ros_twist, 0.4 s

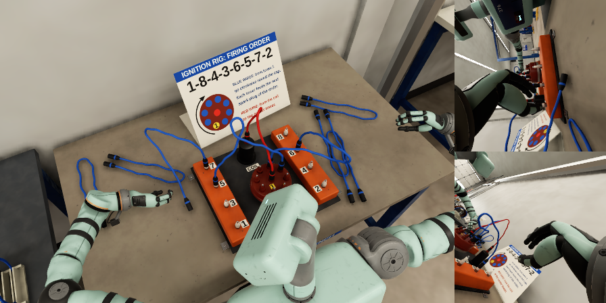R 358 -550 235, 51 71 -48, 24 42 87, 22, tips 12 22 104, 20 57 105, 5 57 105. L 546 176 101, 40 -70 -60, 69 66 -30, 22, tips 13 -22 105, 20 -57 105, 5 -57 106. Base. Camera 4 189 1052, 52 -23 -83, -44 -90 -3

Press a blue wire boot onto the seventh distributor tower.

right_twist: {linear: {x: 0.000, y: 0.000, z: 0.000}, angular: {x: 0.00, y: 0.00, z: 0.00}}
right_gripper: {position: 0.022}
right_thumb: {thumb_x: 0.000, thumb_y: 0.000, thumb_z: 0.000}
right_index: {index_x: 0.000, index_y: 0.000, index_z: 0.000}
right_middle: {middle_x: 0.000, middle_y: 0.000, middle_z: 0.000}
left_twist: {linear: {x: -0.027, y: -0.009, z: -0.014}, angular: {x: -0.10, y: 0.58, z: 0.35}}
left_gripper: {position: 0.022}
left_thumb: {thumb_x: 0.000, thumb_y: 0.000, thumb_z: 0.000}
left_index: {index_x: 0.000, index_y: 0.000, index_z: 0.000}
left_middle: {middle_x: 0.000, middle_y: 0.000, middle_z: 0.000}
cmd_vel: {linear: {x: 0.000, y: 0.000}, angular: {z: 0.000}}
